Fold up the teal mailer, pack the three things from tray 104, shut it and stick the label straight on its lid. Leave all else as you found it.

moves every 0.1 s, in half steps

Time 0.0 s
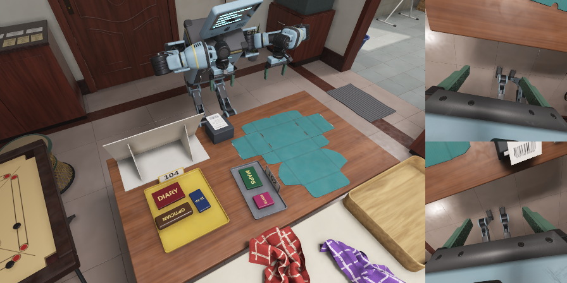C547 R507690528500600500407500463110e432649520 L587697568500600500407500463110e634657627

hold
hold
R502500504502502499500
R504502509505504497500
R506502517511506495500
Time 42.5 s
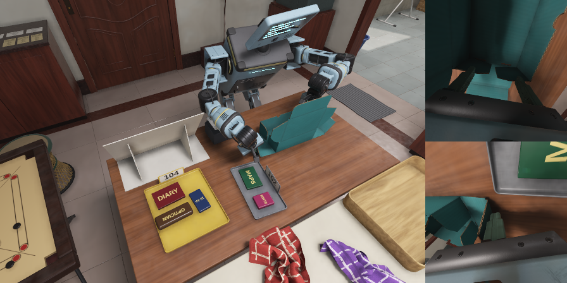C547 R545723441527588539417542463000e490679485 L616709486499600501463499593089e670663541

R526452512499502498500
R528456515
R519474511
R509492504500500500500
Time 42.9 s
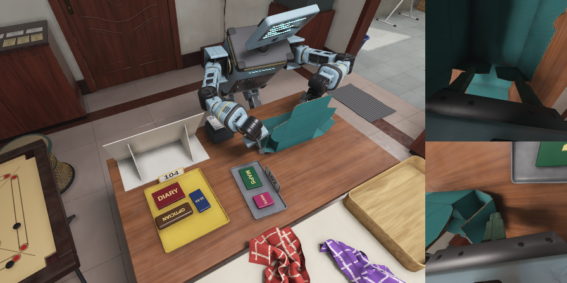C547 R550714443528588538417542464000e490675485 L616709486499600501463499593088e670663541

hold
hold
R498500501485506492540 L500534500499500498474
R494494505472514485540
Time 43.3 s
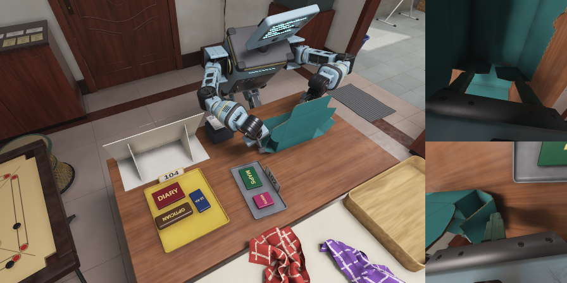C547 R550714444531589533417542463004e486675486 L616709486499600501463498593084e670663541

R496488515470516481540
R513484531484510486529e437498518
R532482547497504490500e470494511
R544486552504500491500
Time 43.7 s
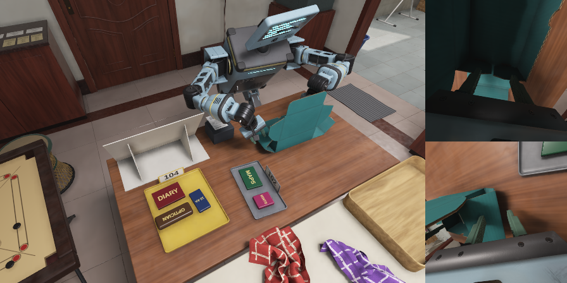C547 R552710450542589518419546464047e472676489 L615710487499600501463499593063e670664541

R548492547504500491500
R548502538502500499500
R549506531496500506500
R550512524490502512500
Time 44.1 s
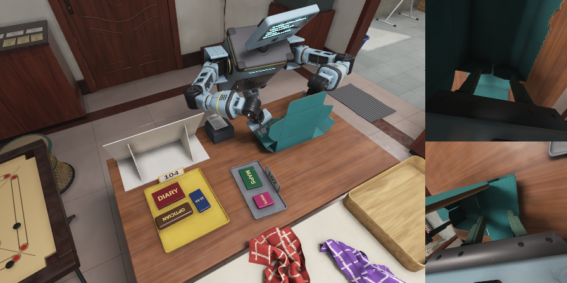C547 R561709458544588517419547464048e474675489 L615710487499600501463499593063e670664541

R549528522482504518500
R541552511470506526500e534480492 L501526497497498499500
R532574502460508531500
R529592495457506530500
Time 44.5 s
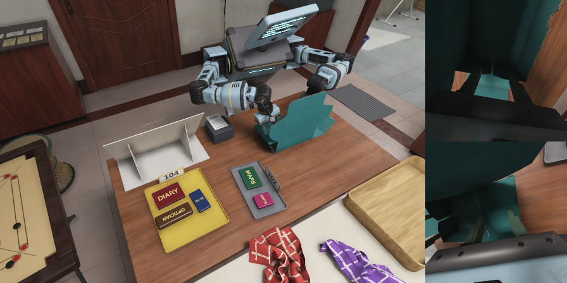C547 R566709460525596492410520460050e480667487 L615710487500600501463499593062e670664541

R521604489461502524500
R504504491512498492500 L504506491503500501500
R496506488530500488506
hold
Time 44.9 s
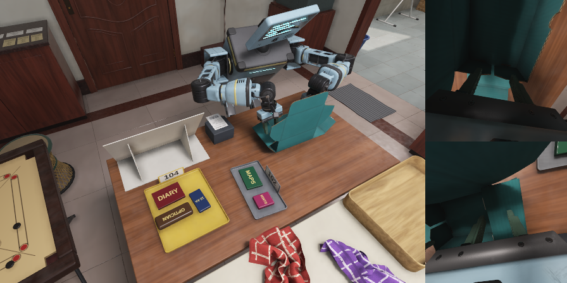C547 R567709459521597487409514460048e482666487 L616710486499600502463498593062e670664541

R501508502500500500500 L499508503497500499500
hold
hold
hold
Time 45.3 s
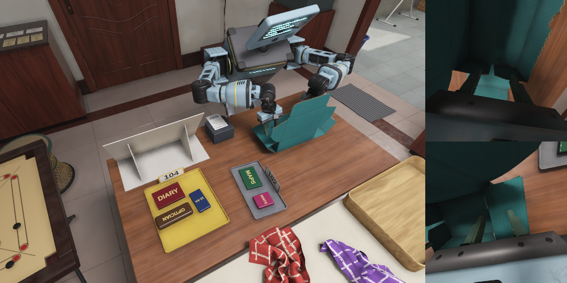C547 R567710459521597487409514460050e482666487 L616710487499600501463499593062e670664541

hold
R497476499504500500500 L501516497
R495452498508498503500 L501522497
R495440498509498504500 L499526498
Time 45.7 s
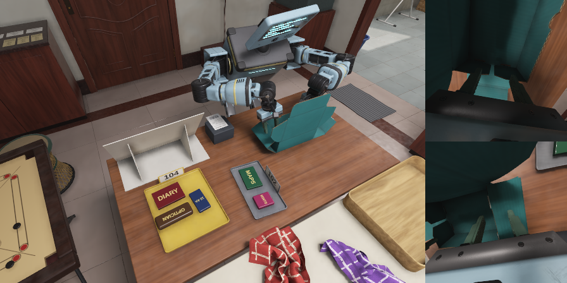C547 R566704459520597490409514460050e483664487 L616710487500600501463499593061e670664541

R492444497509498504500e513466504 L499530498
R479448493508498503500 L499532498
R462456486509498504500
R440476474510498502500
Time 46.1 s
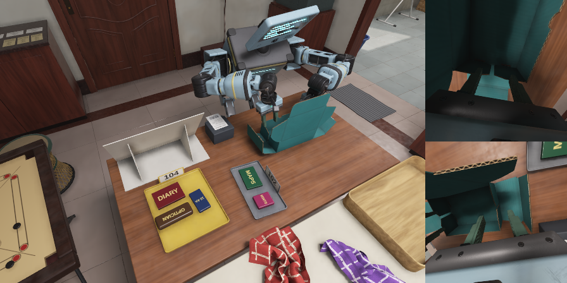C547 R562693458517598496410514460049e483659489 L616710487500600501463499593060e670664541

R426498468510498502500
R418508465510500502500
R420508464510500502500e457506512
R422508465507500501500
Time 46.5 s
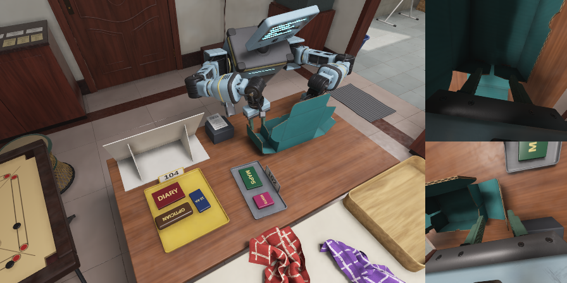C547 R545693451517599503410516460049e474661490 L616710487500600501463499593060e670664541

R429506470507498501500
R454506480
R479504488
hold
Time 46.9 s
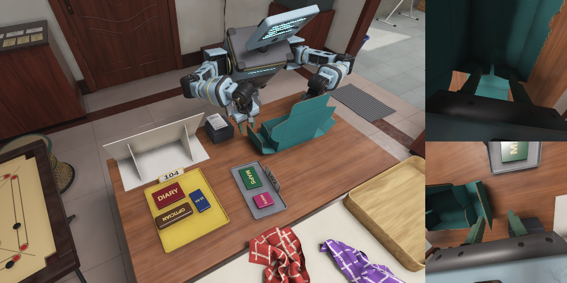C547 R534693447516598507410518460049e470662492 L616710487500600501463499593060e670664541

hold
hold
R509532500504500494460
R516562501509500487460
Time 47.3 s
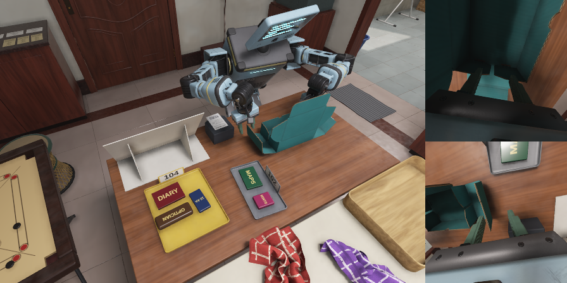C547 R535696447518598507410519460048e469664492 L616710487500600501463499593060e670664541

R517576503510500484460
R519572502507502483467e485536501
R522572504507502483500
R523572506507500483500
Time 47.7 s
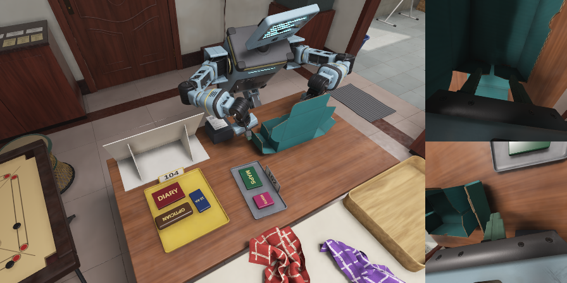C547 R539711449530595513413532462000e466672492 L616710487500600501463499593060e670664541

R524574508508500485500
R526564507506500486500
R530530510
R530494512501500497500
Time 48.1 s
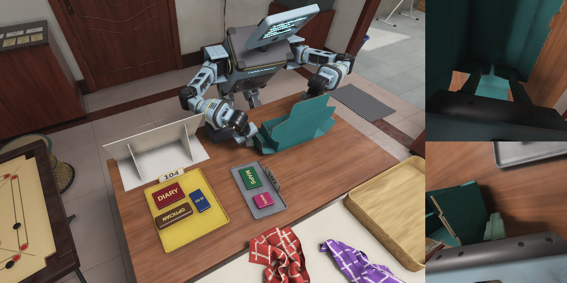C547 R544723451538591517417542464000e465680492 L616710487500600501463499593060e670664541

R535476512
R538476514e521484489
R544478516e521482492
R544482516
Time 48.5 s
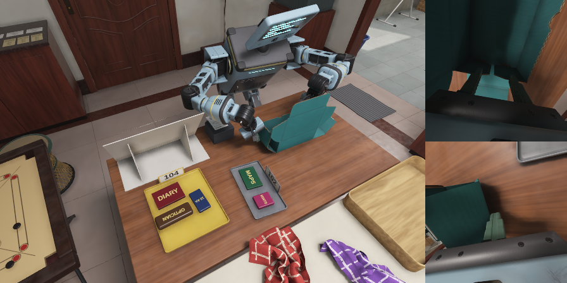C547 R551718454538591517417542464000e469677490 L616710487500600501463499593060e670664541

R543486514
R538490514
R532494511
R523498506
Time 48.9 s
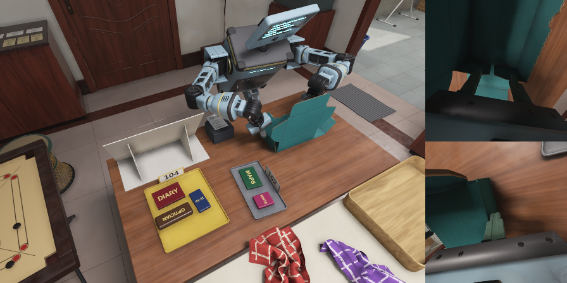C547 R559715458538591517417542464000e474676489 L616710487500600501463499593060e670664541

R513502503
R504500498502500499500
R496490496504500494500
R492478493505500488500
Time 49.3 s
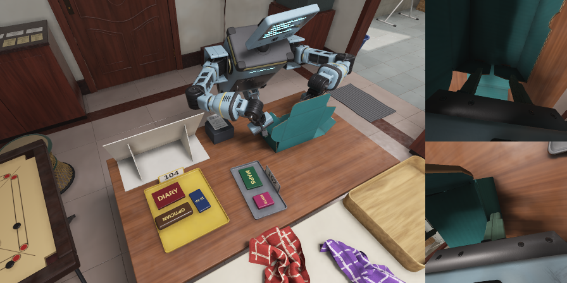C547 R561714458540590518417544464000e474676489 L616710487500600501463499593060e670664541

R489472492505500488500
R493476495504500491500
R496486496
R498496496
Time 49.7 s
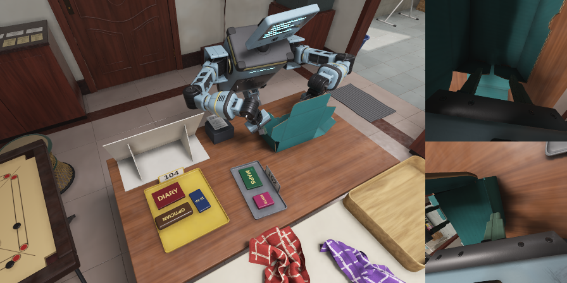C547 R559709457545587520420550465000e472676489 L616710486499600501463499593060e670664541

hold
hold
R489512492502500495540
R481520489504500489540
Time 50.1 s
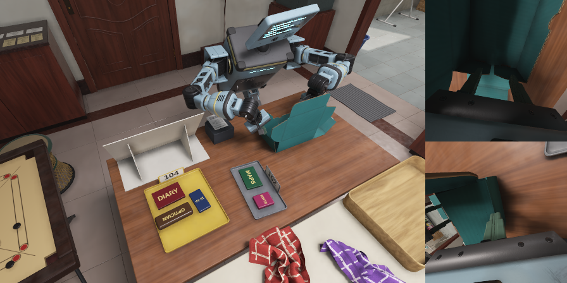C547 R558709457547586521421551465006e471677490 L616710486499600500463499593060e670664541

R490514494504502489540
R510504502504500494528
R526498507502500499500e513492494
R531498509500500504500
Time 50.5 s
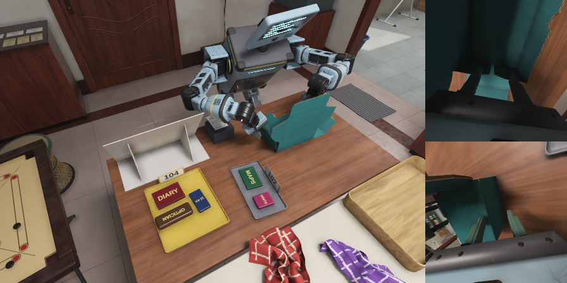C547 R558710457551583522424556467048e469678490 L616710486499600500463499593060e670664541

R532498511496500511500
R533500513492500515500
R540508513487502518500
R543516514483504520500
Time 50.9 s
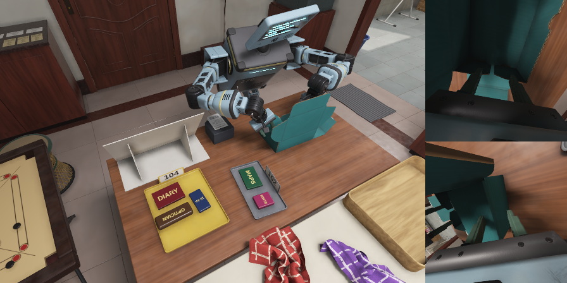C547 R565710460543589517419546464048e476675488 L616710486500600501463499593060e670664541

R529514508487504513500
hold
R501504497
hold
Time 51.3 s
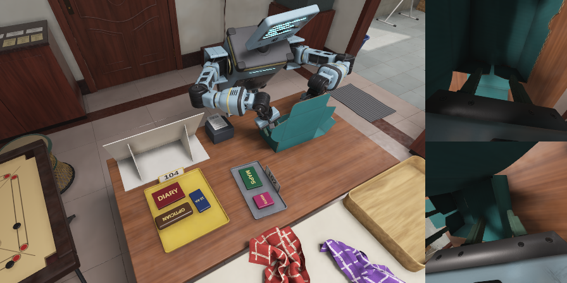C547 R569711462538592511416539463048e479673487 L616710486499600500463499593060e670664541

R503504496498500501500
R504512494491502509500
R505520493481506516500
R507526492476506519500
